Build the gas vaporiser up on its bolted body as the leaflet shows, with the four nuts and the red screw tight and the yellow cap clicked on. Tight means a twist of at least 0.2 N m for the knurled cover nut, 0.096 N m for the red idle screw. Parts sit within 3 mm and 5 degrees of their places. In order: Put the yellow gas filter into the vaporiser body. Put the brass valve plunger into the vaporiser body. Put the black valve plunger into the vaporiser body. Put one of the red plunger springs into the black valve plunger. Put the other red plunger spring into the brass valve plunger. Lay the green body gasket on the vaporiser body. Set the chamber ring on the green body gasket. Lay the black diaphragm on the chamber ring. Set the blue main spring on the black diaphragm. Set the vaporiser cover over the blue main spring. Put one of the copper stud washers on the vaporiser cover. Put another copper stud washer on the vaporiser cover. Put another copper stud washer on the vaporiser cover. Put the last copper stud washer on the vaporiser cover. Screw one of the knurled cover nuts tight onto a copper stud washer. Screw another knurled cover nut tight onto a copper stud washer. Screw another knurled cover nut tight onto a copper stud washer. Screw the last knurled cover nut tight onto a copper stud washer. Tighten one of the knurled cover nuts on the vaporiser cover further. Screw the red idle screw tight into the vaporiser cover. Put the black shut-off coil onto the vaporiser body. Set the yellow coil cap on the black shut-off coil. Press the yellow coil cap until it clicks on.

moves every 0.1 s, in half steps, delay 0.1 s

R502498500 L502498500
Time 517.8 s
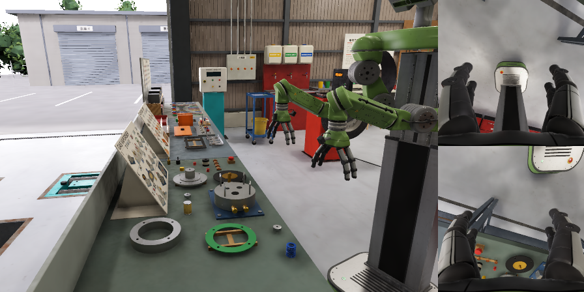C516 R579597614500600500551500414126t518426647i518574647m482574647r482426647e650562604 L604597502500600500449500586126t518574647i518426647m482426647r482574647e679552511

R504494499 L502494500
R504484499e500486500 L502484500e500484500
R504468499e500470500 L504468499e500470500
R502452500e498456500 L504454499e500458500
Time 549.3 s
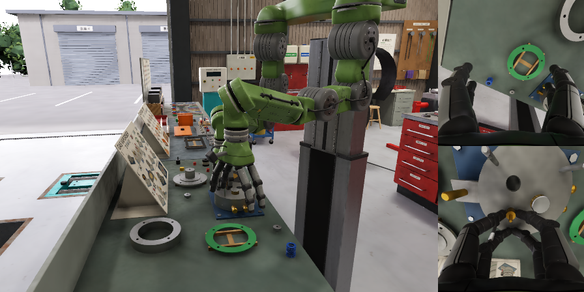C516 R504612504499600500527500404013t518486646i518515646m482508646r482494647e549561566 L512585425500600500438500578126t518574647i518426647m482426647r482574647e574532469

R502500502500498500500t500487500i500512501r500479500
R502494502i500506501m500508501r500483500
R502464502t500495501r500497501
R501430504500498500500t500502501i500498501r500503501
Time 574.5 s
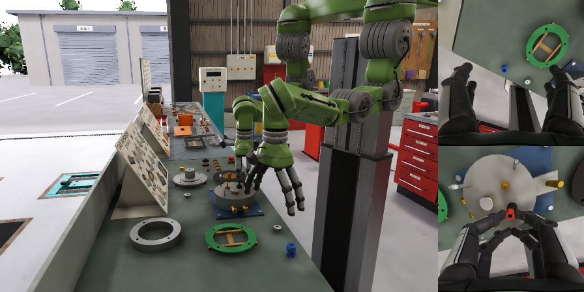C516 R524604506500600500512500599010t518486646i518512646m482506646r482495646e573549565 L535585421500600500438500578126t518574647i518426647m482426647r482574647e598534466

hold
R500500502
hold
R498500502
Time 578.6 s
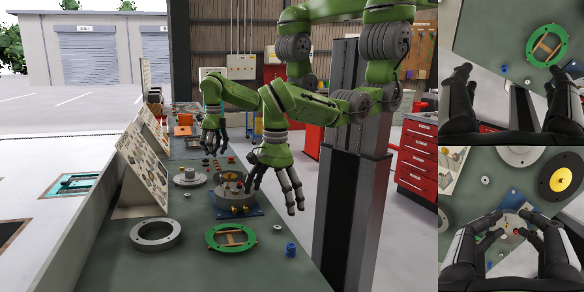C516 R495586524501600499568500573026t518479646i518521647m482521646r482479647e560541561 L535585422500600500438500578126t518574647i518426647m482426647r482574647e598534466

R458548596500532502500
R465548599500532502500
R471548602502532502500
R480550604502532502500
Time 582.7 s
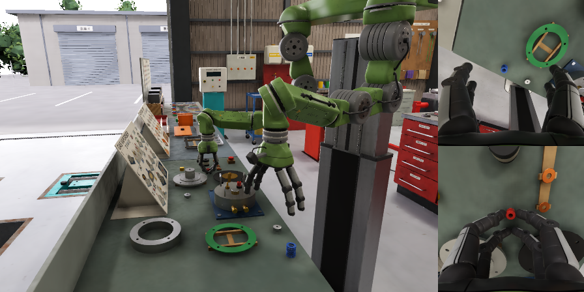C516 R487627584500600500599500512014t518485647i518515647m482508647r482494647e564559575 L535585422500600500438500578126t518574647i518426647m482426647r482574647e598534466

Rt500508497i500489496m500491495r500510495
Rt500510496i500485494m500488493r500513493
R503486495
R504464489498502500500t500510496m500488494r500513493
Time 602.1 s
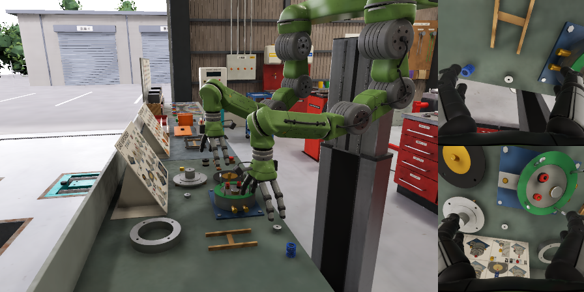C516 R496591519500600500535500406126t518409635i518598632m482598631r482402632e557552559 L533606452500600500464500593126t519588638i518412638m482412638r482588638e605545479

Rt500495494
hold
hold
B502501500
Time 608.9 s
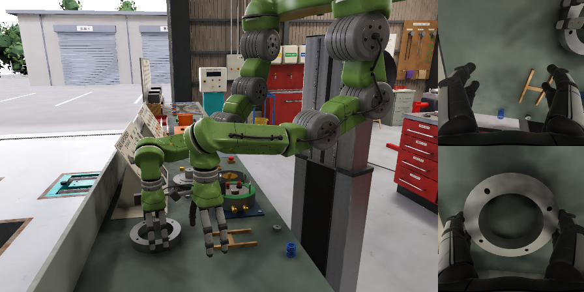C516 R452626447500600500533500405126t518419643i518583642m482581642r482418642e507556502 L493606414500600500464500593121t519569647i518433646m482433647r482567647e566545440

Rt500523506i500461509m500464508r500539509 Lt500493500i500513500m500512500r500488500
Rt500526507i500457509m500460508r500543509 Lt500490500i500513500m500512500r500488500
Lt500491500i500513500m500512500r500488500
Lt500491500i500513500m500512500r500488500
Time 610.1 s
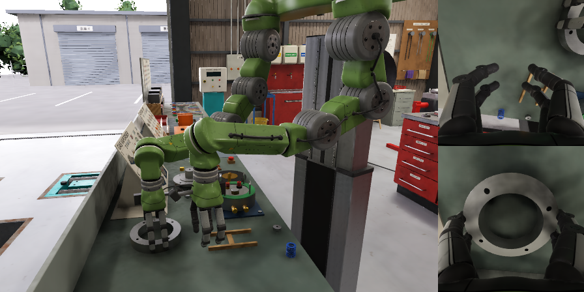C516 R452626447500600500532500405126t519422643i518579643m482578643r482421643e507555502 L493606413500600500464500593047t519534647i518472646m482471647r482528647e566545440

Lt500491498i500517496m500517496r500484496
Lt500496500i500500501m500501500r500501500
Lt500491499i500508498m500508498r500492498
Lt500500501i500492502m500492502r500507502
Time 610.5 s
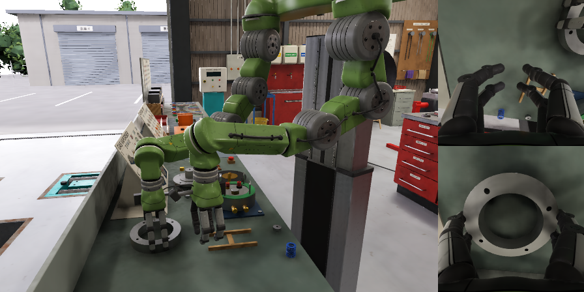C516 R452626447500600500532500405126t519422643i518579643m482578643r482421643e507555502 L493606413500600500464500593031t519526646i518479646m482480645r482521645e566545440

R502490502
R502468502
R500436500500500500500
R498408498
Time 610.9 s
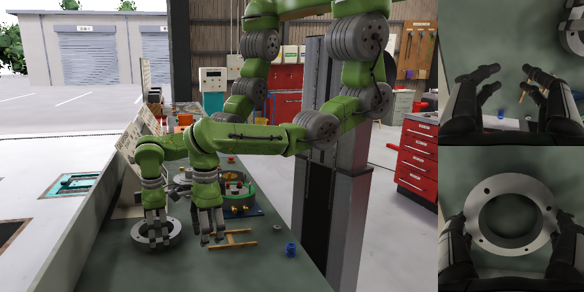C516 R452623448500600500533500405126t519422643i518579643m482578643r482421643e508556502 L493606413500600500464500593036t519526647i518474647m482474647r482525647e566545440

R500390500i501459508m501463507r501542508 Lr500501500
R500384500
R500390498
R500398498
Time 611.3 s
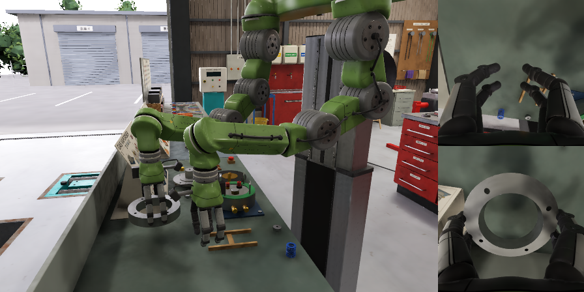C516 R452603448500600500533500405126t519422643i518579643m482578643r482421643e507552502 L493606414500600500464500593037t519526647i518474647m482474647r482526647e566545440

R500422498
R500454498
hold
hold
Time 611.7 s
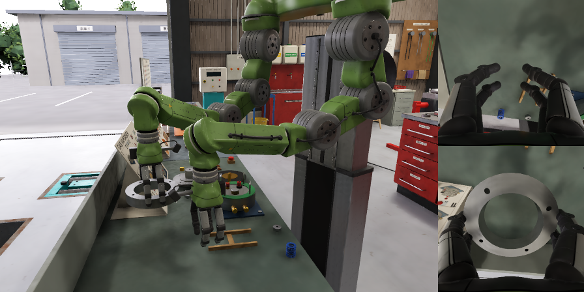C516 R452591448500600500532500405126t519422643i518579643m482578643r482421643e506547501 L493606413500600500464500593037t519526647i518474647m482474647r482526647e566545440

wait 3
Rt499525506i501459508m501463508r501543508
L500498502
hold
hold
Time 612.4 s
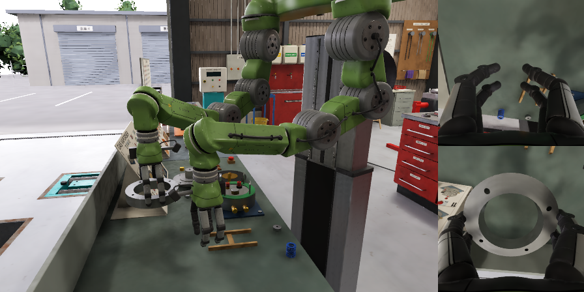C516 R452591447500600500532500405126t519422643i518579643m482578643r482421643e506547500 L493606414500600500464500593037t519526647i518474647m482474647r482526647e566545440

hold
B498499500
B490498500
B479495500
Ri501459509m501463508r501543508 L507496507 B468492500
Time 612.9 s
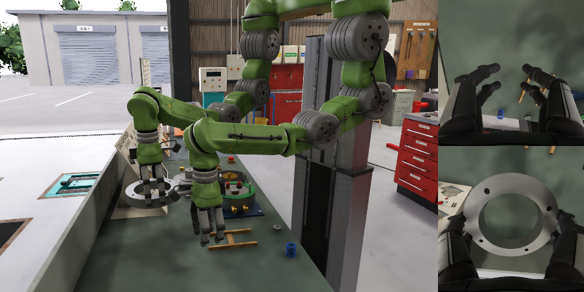C516 R453591448500600500532500405126t519422643i518579643m482578643r482421643e507547501 L493606414501600500464500593037t519526647i518474647m482474647r482526647e567545441

B457489500
B448488500
Ri501460509m501464508r501543508 B441486500
Ri501460509m501464508r501543508 B437485500
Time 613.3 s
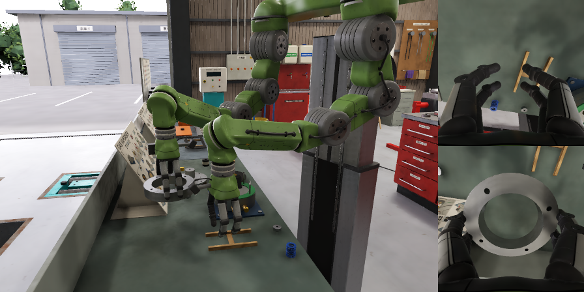C516 R465591460500600500533500405126t519422643i518579643m482578643r482421643e520547513 L506606426500600500464500593037t519526647i518474647m482474647r482526647e580545453

Ri501459509m501464508r501543508 B433483500
Ri501459509m501464508r501543508 B431483500
Ri501459509m501464508r501543508 B432484500
Rt498525507i501459509m501464508r501543508 B435485500
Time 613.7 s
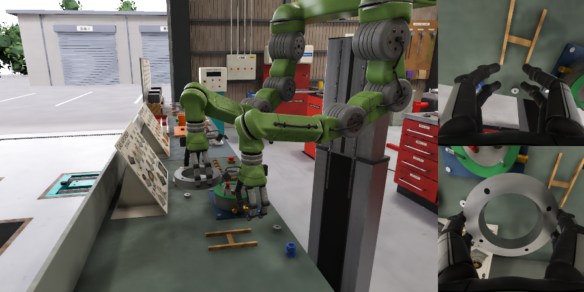C516 R485591479500600500532500405126t519422643i518579643m482578643r482421643e539547532 L526606446500600500464500593037t519526647i518474647m482474647r482526647e599545472

Ri501460509m501464508r501543508 B440485499
Ri501460509m501464508r501543508 B446486500
Ri501460509m501464508r501543508 B454489500
Ri501460509m501464508r501543508 B464492500
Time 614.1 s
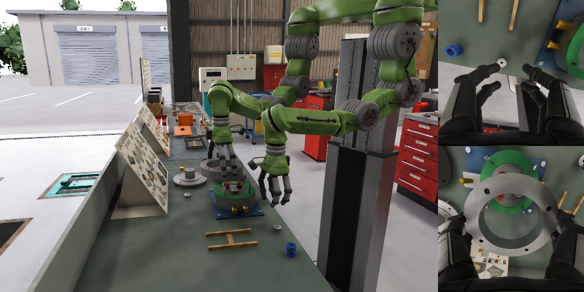C516 R505590498500600500532500405126t518422643i518579643m482578643r482421643e558547550 L546605464500600500464500593037t519526647i518474647m482474647r482526647e618545490

Rt499526507i501460509m501464508r501543508 B475494500
Ri501460509m501464508r501543508 B487496500
Ri501460509m501464508r501543508
Ri501460509m501464508r501543508
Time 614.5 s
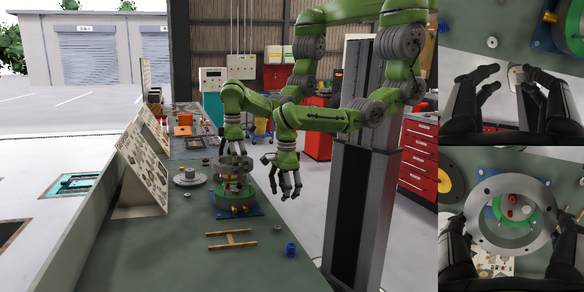C516 R513590506500600500532500405126t518422643i518579643m482578643r482421643e566547558 L554605472500600500464500593037t519526647i518474647m482474647r482526647e626545498

hold
hold
hold
hold
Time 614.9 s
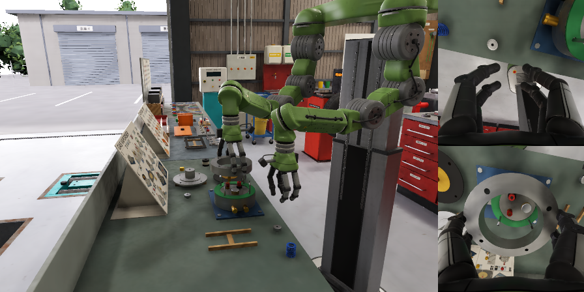C516 R512591505500600500532500405126t518422643i518579643m482578643r482421643e566547558 L553606471501600500464500593037t519526647i518474647m482474647r482526647e626545498

hold
hold
hold
R505504483500490500500
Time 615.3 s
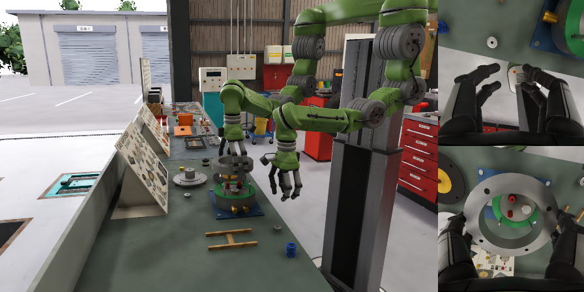C516 R513591506500600500532500405126t518422643i518579643m482578643r482421643e566547558 L554606472500600500464500593037t519526647i518474647m482474647r482526647e626545498

R513512471500480500500
R514520477500480500500
R508520490500488500500
R504514501
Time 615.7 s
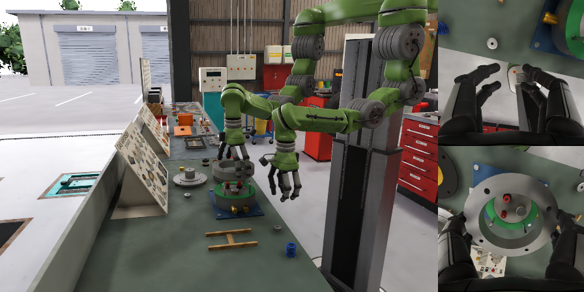C516 R514594501500600500542500409126t518422643i518579643m482578643r482421643e566547556 L553606472500600500464500593037t519526647i518474647m482474647r482526647e626545498

R503502504498498500500
hold
hold
R504496499
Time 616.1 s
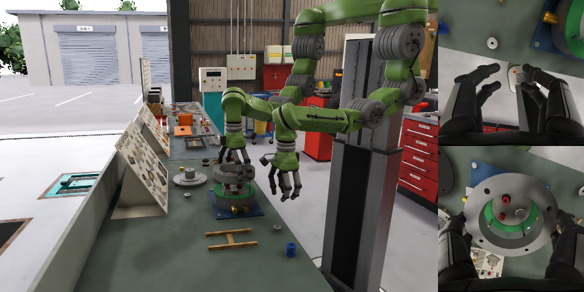C516 R514597501500600500544500410126t518422643i518579643m482578643r482421643e567548556 L553606472500600500464500593037t519526647i518474647m482474647r482526647e626545498

R506498499
R506500499
R504500501
R502502502
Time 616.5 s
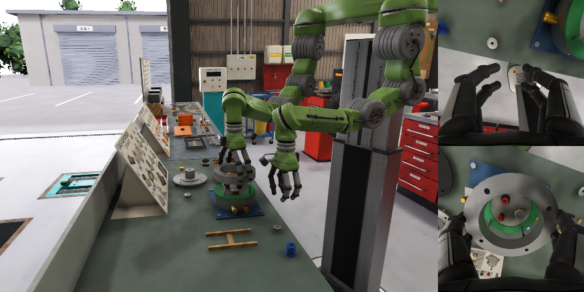C516 R515597501500600500544500410126t518422643i518579643m482578643r482421643e567548556 L553606472500600500464500593037t519526647i518474647m482474647r482526647e626545498

R500506502
R502508502
R502508502
R500504500
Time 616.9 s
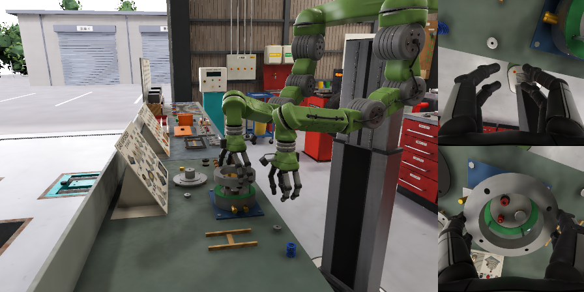C516 R515600501501600500544500410126t518422643i518579643m482578643r482421643e567549556 L553606472500600500464500593037t519526647i518474647m482474647r482526647e626545498

R498500500
R502496502
R505498503
R503498504
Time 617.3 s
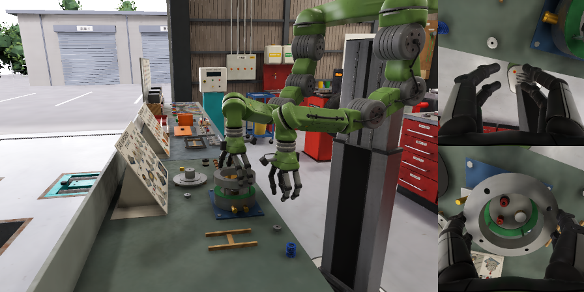C516 R515601501500600500544500410126t518422643i518579643m482578643r482421643e567550556 L554606472500600500464500593037t519526647i518474647m482474647r482526647e626545498

R499498504i501460509m501465508r501543508
R500498502
R502498498
R504498497
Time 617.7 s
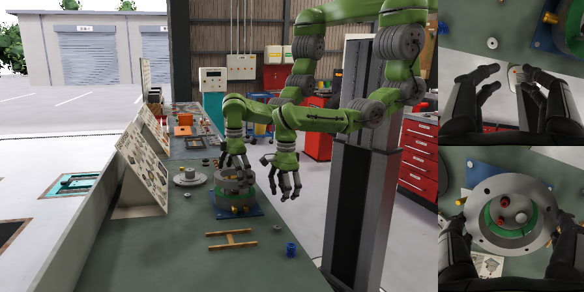C516 R515602501500600500544500410126t518422643i518579643m482578643r482421643e567550557 L554606472500600500464500593037t519526647i518474647m482474647r482526647e626545498

R502500502
hold
R500496502
hold
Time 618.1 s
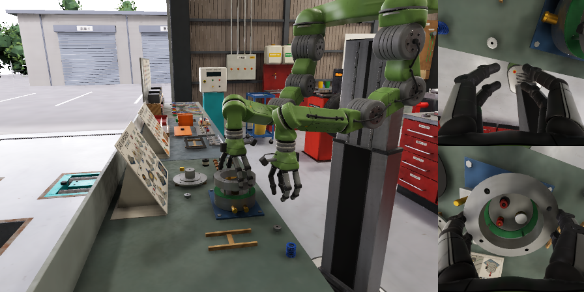C516 R515603501500600500544500410126t518422643i518579643m482578643r482421643e567550557 L553606472500600500464500593037t519526647i518474647m482474647r482526647e626545498

hold
hold
hold
R502502502
R502512502
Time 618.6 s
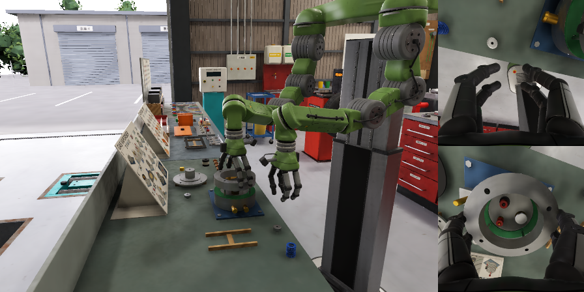C516 R515603501500600500544500410126t518422643i518580643m482578643r482421643e567550557 L554606472500600500464500593037t519526647i518474647m482474647r482526647e626545498

R502518502
R502518502
R502518502
R502516502
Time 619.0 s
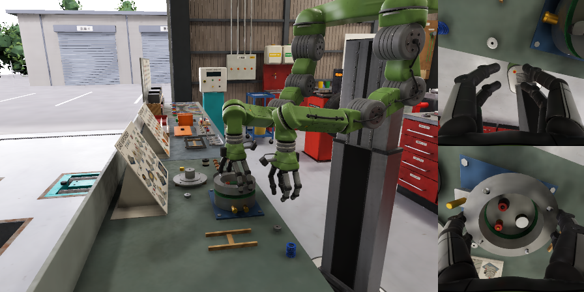C516 R515607501501600500544500410126t518422643i518579643m482578643r482421643e567551557 L553606472500600500464500593037t519526647i518474647m482474647r482526647e626545498

R502508502
hold
hold
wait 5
R502498502t500513505i500480507m500483506r500522507
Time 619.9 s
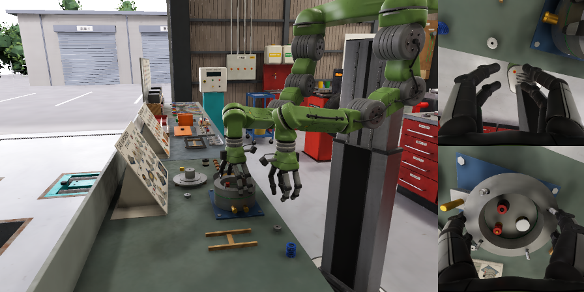C516 R515610501500600500544500410126t518422643i518580643m482578643r482421643e568552557 L553606472500600500464500593037t519526647i518474647m482474647r482526647e626545498

Rt500501500i500500501m500500501r500500501
Rt500499500i500501500m500501500r500499500
Rt500499499i500500499m500500499r500499499
Rt500498499i500500499m500501499r500500499
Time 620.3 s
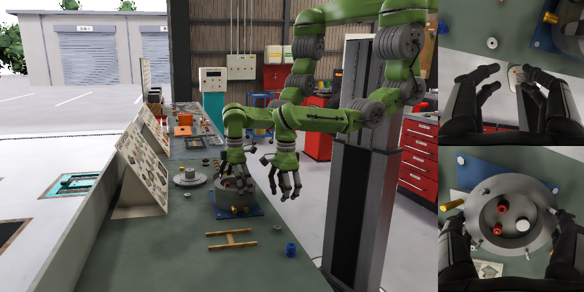C516 R515610501500600500544500410126t519420643i518582642m482581642r482418642e568552557 L554606472500600500464500593037t519526647i518474647m482474647r482526647e626545498

R503492504t500498498i500502498m500502498r500499498
R503464504t500491494i500507495m500508494r500493495
R502440512t500493496m500508495r500492495
R501442547500494500500i500503498m500505497r500495497
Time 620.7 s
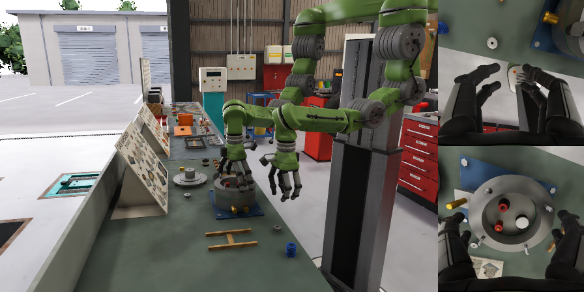C516 R515605501500600500544500410126t519413638i518586639m482585639r482415639e568552557 L554606472500600500464500593037t519526647i518474647m482474647r482526647e626545498

R499464586500488500500m500501500r500499500
R499482608502484500500t500501500
R498490615502482500500
R498492613502480500500
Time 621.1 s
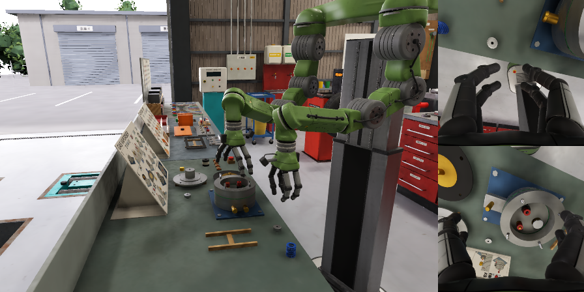C516 R514598518499600499551500414126t519412637i518588638m482588637r482412638e571553566 L554606472500600500464500593037t519526647i518474647m482474647r482526647e626545498

R498494613502480500500
R500494610504482499500
R500494610504482497500
R500498610502480498500
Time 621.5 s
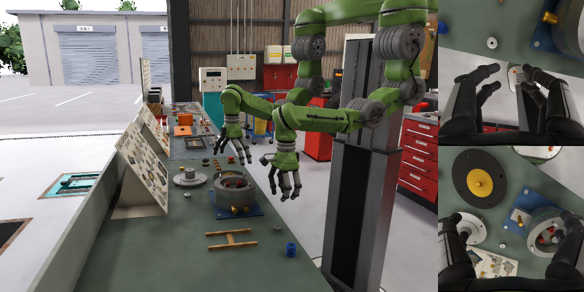C516 R514597540499600499562500422126t519412637i518588638m482588637r482412638e577555578 L554606472500600500464500593037t519526647i518474647m482474647r482526647e626545498

R499508608502480500500
R500536594502482500500
R500566573502482500500
R502588542502482500500
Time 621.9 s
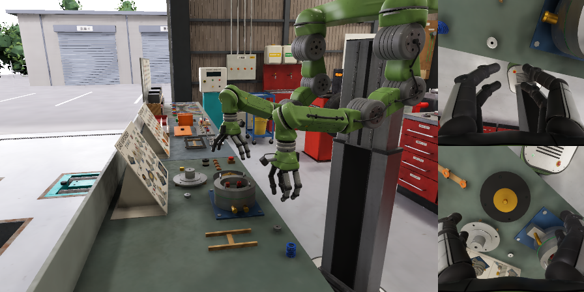C516 R513601561500600499572499431126t519412637i518588638m482588637r482412638e583556586 L554606472500600500464500593037t519526647i518474647m482474647r482526647e626545498

R501594516502482502500
R502582502502486502500
R502560500500492502500
R504532499
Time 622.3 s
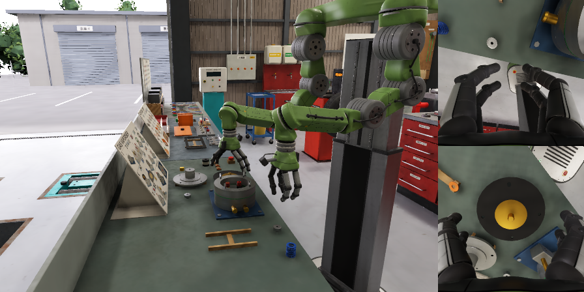C516 R513619564501600500580500440126t519412637i518588638m482588637r482412638e586561588 L553606472500600500464500593037t519526647i518474647m482474647r482526647e626545498

hold
hold
hold
hold
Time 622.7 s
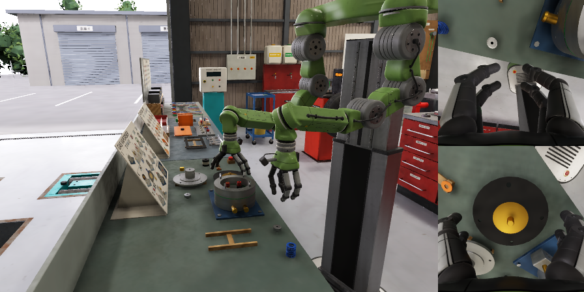C516 R513621564500600500580500440126t519412637i518588638m482588637r482412638e586563588 L554606472500600500464500593037t519526647i518474647m482474647r482526647e626545498

hold
R500500500
hold
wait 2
R502514500
